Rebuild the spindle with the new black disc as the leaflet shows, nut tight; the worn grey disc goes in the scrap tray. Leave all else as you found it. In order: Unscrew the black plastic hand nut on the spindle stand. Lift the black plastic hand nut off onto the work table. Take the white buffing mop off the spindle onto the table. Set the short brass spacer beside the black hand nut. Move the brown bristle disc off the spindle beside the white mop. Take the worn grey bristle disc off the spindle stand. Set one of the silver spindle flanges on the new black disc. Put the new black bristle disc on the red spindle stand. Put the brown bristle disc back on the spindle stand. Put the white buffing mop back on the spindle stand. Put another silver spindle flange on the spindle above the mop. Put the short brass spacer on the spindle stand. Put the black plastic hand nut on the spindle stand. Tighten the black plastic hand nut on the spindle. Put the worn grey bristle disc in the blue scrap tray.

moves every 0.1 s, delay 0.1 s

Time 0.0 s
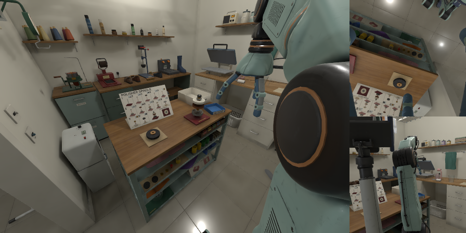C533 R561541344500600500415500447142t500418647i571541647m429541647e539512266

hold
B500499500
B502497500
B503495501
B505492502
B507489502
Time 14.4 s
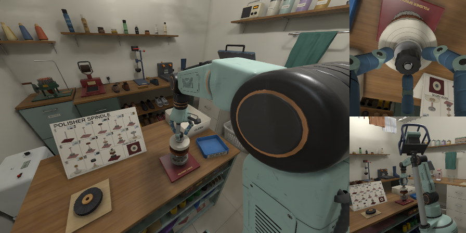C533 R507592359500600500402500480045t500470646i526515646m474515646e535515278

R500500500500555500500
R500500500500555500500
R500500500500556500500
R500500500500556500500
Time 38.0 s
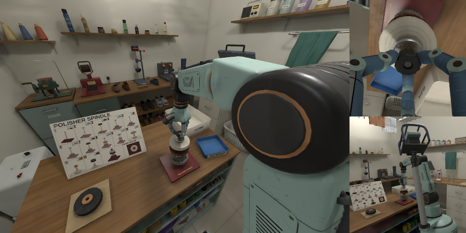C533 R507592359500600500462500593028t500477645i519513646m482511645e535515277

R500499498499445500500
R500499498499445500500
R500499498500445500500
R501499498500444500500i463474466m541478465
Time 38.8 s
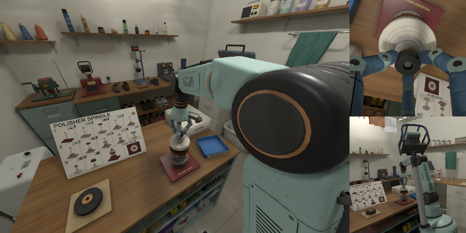C533 R506591359500600500411499454028t500478645i519513646m482511645e535515277

R501498498500445499500
R501498499500445499500
R502498499500445500500
R502498499500448500500
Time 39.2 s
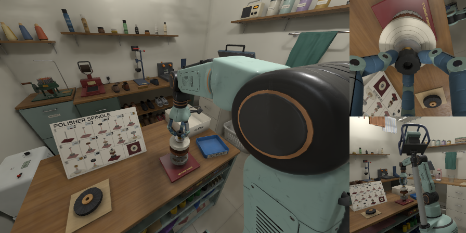C533 R506591358500600500473500404028t500477645i519512646m483511645e535515277

R502499500500468500500
R501499500500489500500
hold
hold
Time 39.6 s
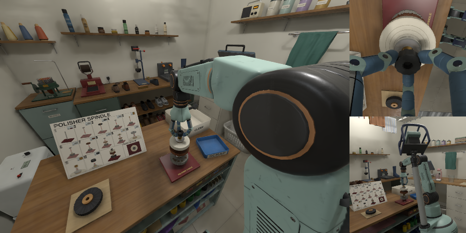C533 R506590358500600500512500401028t500477645i519512646m483511645e535515277

R501491500
R500482499
R493480495500502500500
R482484490500504500500t500529484i467477474m535481473
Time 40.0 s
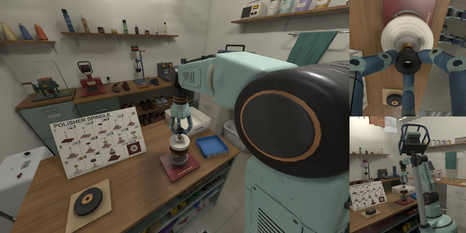C533 R506585358500600500512500401028t500477645i520512646m484511645e535515276

R468491483500507500500t500524487i472481480m529483479
R458498477499509500500i470481479m528483480
R453503474499511500500i468481478m527482480
R453507475500511500500t500528485i464480474m530480476
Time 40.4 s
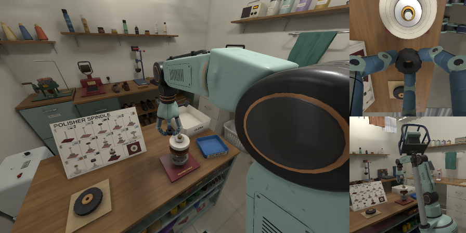C533 R491582350501600500501500400029t500477645i522511646m485512645e535514274

R456516476500511500500t500531482i461478469m534478471
R460526478500512501500t500534479i458477464m536476466
R466536481499512501500
R471542483499511501500
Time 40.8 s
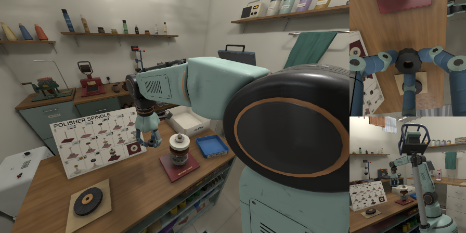C533 R473591340501600500483501401028t500478645i521511646m485512645e531515275

R473545485500510501500m536476467
R473544485500510501500
R473545485500511501500
R474545485500511500500
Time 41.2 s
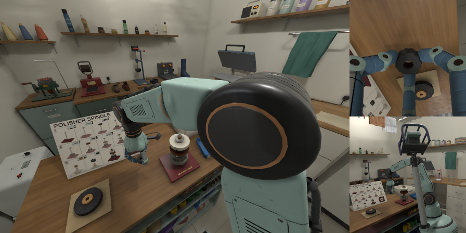C533 R461610333501600500468500405028t500478645i521511646m485512645e524518279

R474545485500510500500
R474545485500510501500
R474543486500510501500
R476540487500510501500t501533479i458478464m535475467
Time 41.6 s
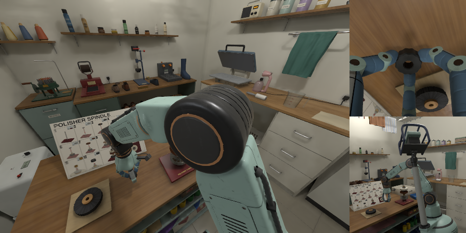C533 R449630326501600500453500412028t500478645i521511646m485512645e514523284

R481531490500508501500
R488520493500505501500
R495509496
R499503499t501532481i460479468m534476470
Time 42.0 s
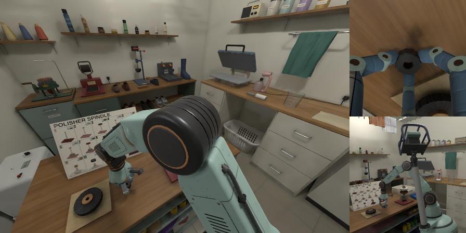C533 R442642322500600500445500417028t500477645i521512645m484511645e505529287

Rt501526486i465482476m529479478
Rt501524487i468483479m526481480
R500501500t501524487m527481480
R500506501t501525487
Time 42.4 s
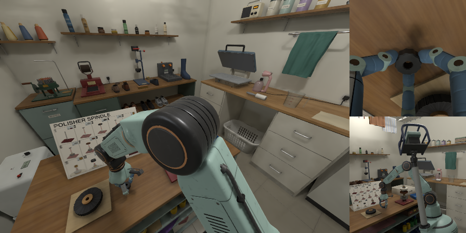C533 R442642322500600500445500417029t500477645i520512646m483511645e504530287

R499512501t501525487
R499513500t501525487
R499510500501500500500t501525487
R500505500t501525487
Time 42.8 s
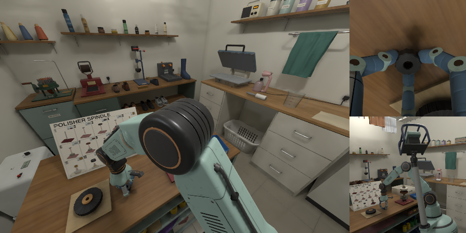C533 R442647322500600500445500417029t500477645i520512646m483511645e503531288

Rt501525487
Rt501525487
R500500500t501525487
Rt501519491i475487485m521485486
Rt500507497i491495496m508494496
Rt500499500i501500500m499500500
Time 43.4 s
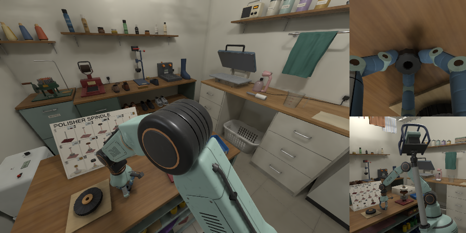C533 R442648322500600500445500417029t500477645i520513646m483511645e502532288

Rt500497500i503501500m498501500
Rt500496500i504502500m497502500
Rt500486500i512506500m486508500
Rm486507500
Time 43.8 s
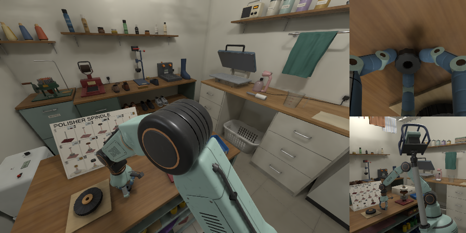C533 R442648322500600500445500417035t500473646i523514646m480512646e502532288

Rt500492501i508504501m490505501
Rm495502501
R500499500
R500492500
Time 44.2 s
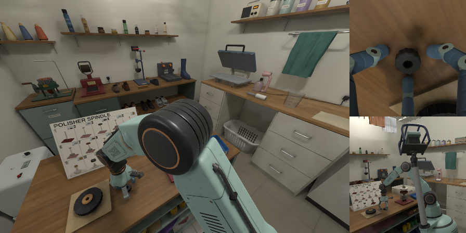C533 R442647322500600500445500417059t500462647i533519646m468519646e502532288

R500482500499501500500t500494500i505503500m494503500
R503470501499502500500t500482500i515509500m485509500
R507461504500505500500t500472500i525514500m475514500
R515458509500514500500t500477500
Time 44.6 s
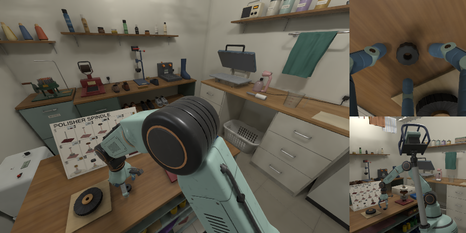C533 R442640322500600500443500418073t500455647i538522647m462522647e505529286

R524458513500522499500
R528458515500525499500
R528458516500525500500
R529458516500525500500
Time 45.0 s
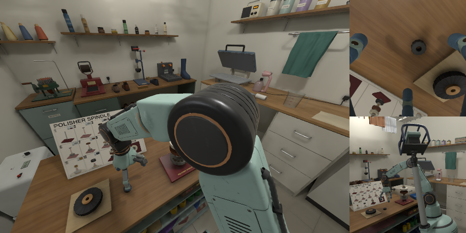C533 R451621327500600500423500437118t500433647i558533647m442533647e516522282

R529458516499525499500
R528458516499525499500
R528458516500525499500
R530459517500525499500
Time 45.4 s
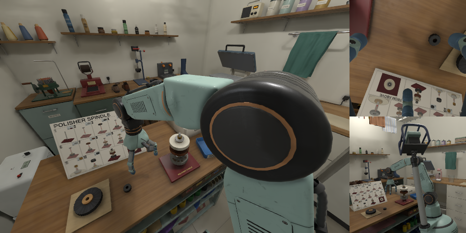C533 R464603334499600499405499470119t500432647i559534647m442534647e526517278

R531462518500526499500
R535469520500527499500
R540476522500527499500
R544485524500526499500
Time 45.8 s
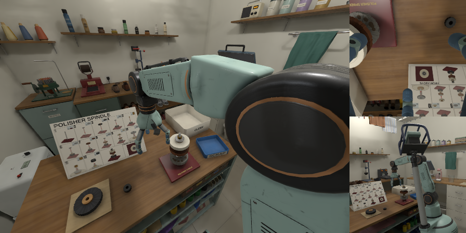C533 R478586342499600500400499510119t500432647i559534647m442534647e532515275

R545492525500525499500
R544499525500524499500
R541505523500523499500
R530508517501518499500
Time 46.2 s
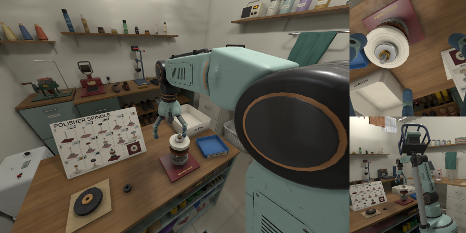C533 R497582353499600499412500547119t500432647i559534647m442534647e535514275

R519508510501511499500
R509505505
R502502502500501500500
hold
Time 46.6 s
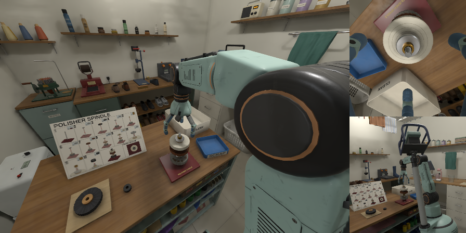C533 R507584359499600500422500562119t500432647i559534647m442534647e535515277

hold
R499511499501500499500
R499524499
R499536499
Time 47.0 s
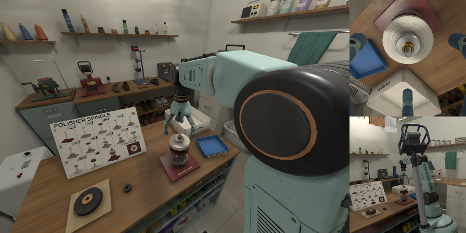C533 R507586359500600500422500563119t500432647i559534647m442534647e535515277

R500541499
R500543499
R500541500
R500531500
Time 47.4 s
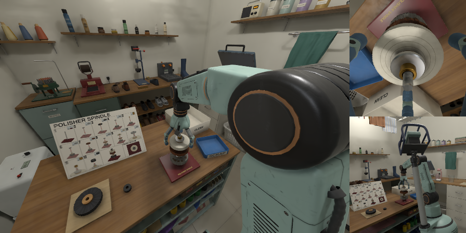C533 R506603358500600500422500563119t500432647i559534647m442534647e534516279

R500520500t500506500i496498500m504498500
R500510500
hold
Ri496498500m504498500
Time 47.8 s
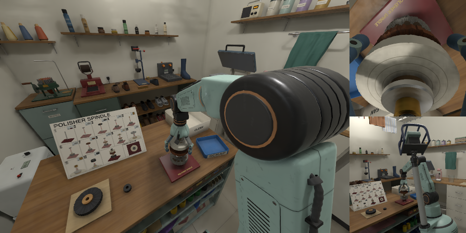C533 R506613358500600500422500563113t500437647i556532647m444532647e533517282

Ri496498500
Rt500501500i496498500m504498500
Rt500502500i496498500m504498500
Rt500503500i496498500m504498500
Rt500503500i496498500m504498500
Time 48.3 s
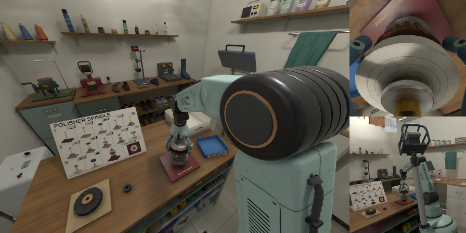C533 R506613358500600500422500563104t500439647i551530647m449530647e533517282

Rt500503500i496498500m499500500
Rt500503500i501500500
R501499499t500504500
R501492500t500506500i491495500m510495500
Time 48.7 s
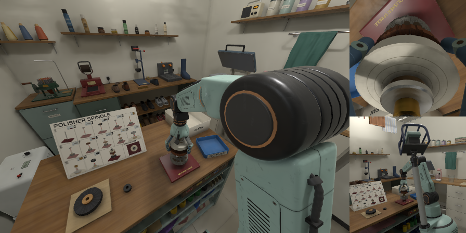C533 R506613358500600500422500563100t500442647i550529647m448530647e533517282

R500484500t500521497i469482494m531483495
R500472500t500536493i452473483m548473485
R500463500t500532492i461478485m539477486
R499458500t500531492i469482489m533480489
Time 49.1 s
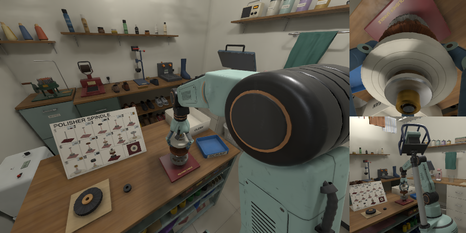C533 R507604358500600500422500563071t500452646i534520643m463521644e534516280

R499458501t500532492
R499459501t500532492i470481490m533480489
R498463501t500533491i469479488m533478488
R491471500500499499500i467478487m534477487
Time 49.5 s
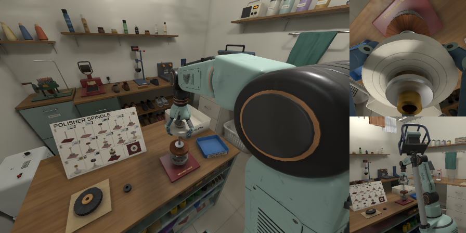C533 R506586358500600501422500563071t500453646i534521644m464522644e535515276

R480480499500498500500
R464490498499497500500
R452498498499495500500i467477487m534476487
R447504498500494500500
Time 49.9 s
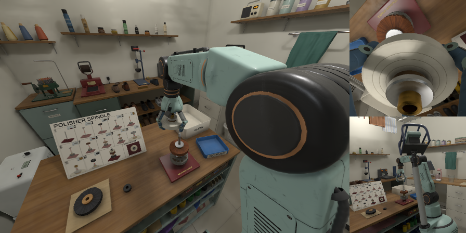C533 R495579358501600500420500560071t500453645i534521644m464522644e533516278

R447509498500494501500
R454521497500494501500
R463534498500493501500i468476487m533475487
R474545499500493501500
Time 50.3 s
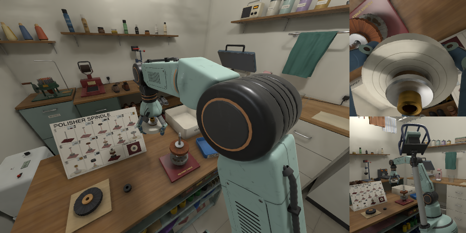C533 R474586356501600500415501552071t500453645i534521644m464522644e526520285

R483551499500494501500
R487553499500494501500
R487553499501495501500
R487553499501495500500
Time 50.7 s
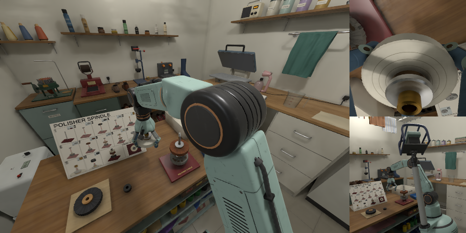C533 R466608356501600500410501544071t500452645i534520644m463522644e520524290

R488552499500494500500
R489550500500494501500i469476487m533474487
R490544500500495501500
R492533499
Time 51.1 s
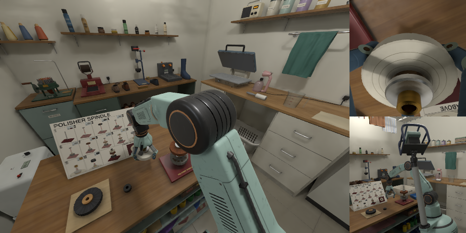C533 R460630356501600500407501536071t500452645i534520644m463521644e513530296

R494521499501498500500
R498510499t500533491i470476488m532475487
hold
R501499500500500501500
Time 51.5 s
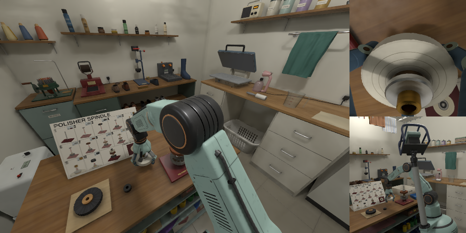C533 R458638355501600500406501533071t500452645i534520644m463521644e509534299

hold
hold
R501504500499500499500
R502508500498500498500i471476489m531474488
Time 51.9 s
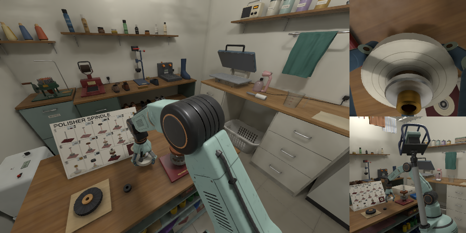C533 R458638355500600500406500533071t500452645i534520644m463521644e510533299

R502509501
R501506500
R500503499
hold
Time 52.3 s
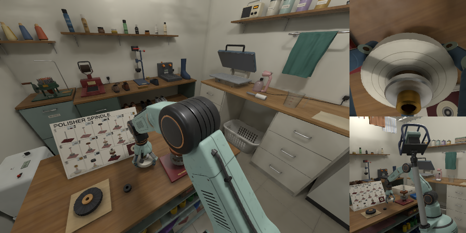C533 R459642355502600499406502533071t500452645i535520644m463521644e508535300

R500500500
hold
R500500500t500526494i478481493m524480493
Rt500509499i492493499m509493499
Rt500499500i500500501m500500501
Rt500498500i501502500m498501500
Rt500497500i502502500m498501500
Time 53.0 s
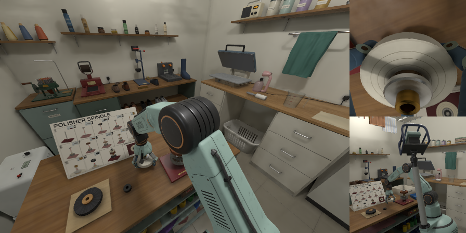C533 R459642355502600499406502533076t500449645i537520645m461522645e508535300

Rt500486501i517510501m485509501
Rt500478500i526515500m477514500
Rt500481500i525515499m477514500
Rt500496500i510506500m491506500
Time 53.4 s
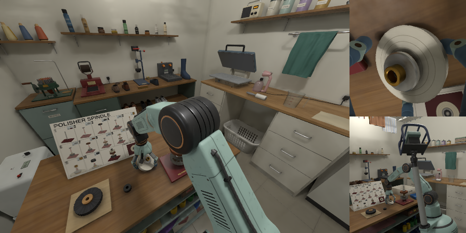C533 R459642355502600499406502533107t500435646i551529646m448530646e508535300

Rt500504501i500500501m501500501
R500497500i496497501
R500489500t500503500
R500478500t500501500i498499500m502499500
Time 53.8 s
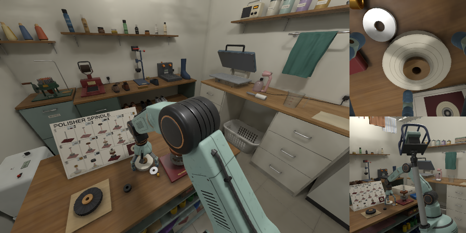C533 R459642355502600499406502533124t500431647i561535646m439535647e508535300

R500467500
R502459501t500495500i503502500m496502500
R506455500500501500500
R514456500500503500500i503502500
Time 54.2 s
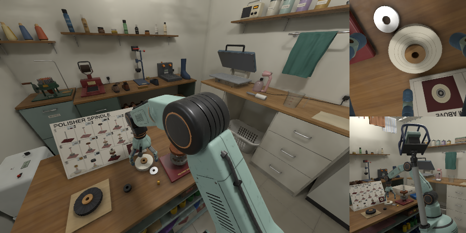C533 R459628355502600499406502533122t500431647i560534646m440535647e512531297

R529462499501506501500
R540467498501507502500
R545469498501508503500
R545470499502508503500
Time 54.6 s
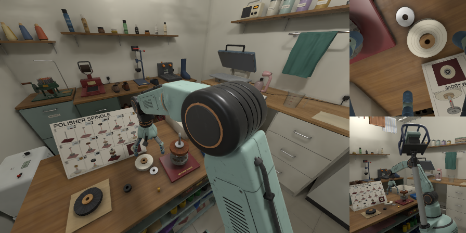C533 R471611355499600500408499540130t500427647i563536646m437537647e522523289

R544470498502508502500
R544470498501508502500
R545470498501508502500
R544471499501508502500
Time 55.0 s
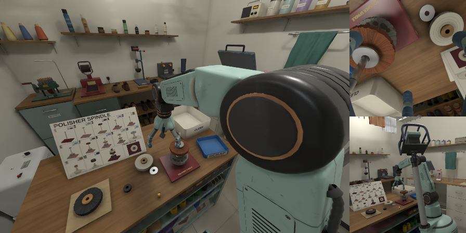C533 R490598355495600503414494551130t500427646i563536646m437537647e533515277

R542471499501508502500
R537474499502507501500
R528481499501505501500
R517489499500503500500
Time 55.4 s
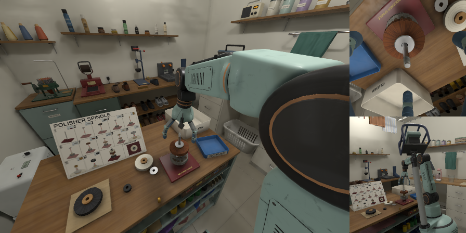C533 R508585354491599507421489560130t500427646i563536646m437537647e539512267

R507495501
R501499501
hold
R500501500500500500500
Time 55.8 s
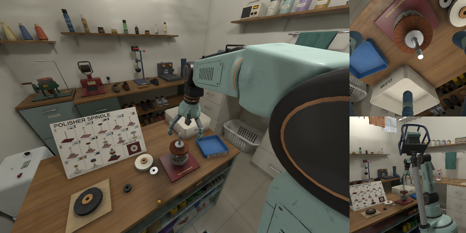C533 R513582354491599507423489562130t500427646i563536646m437537647e539512266

hold
R500500500
Rt500502500i499499500m501500500
R496500494500502500500t500513500i489494500m510494500
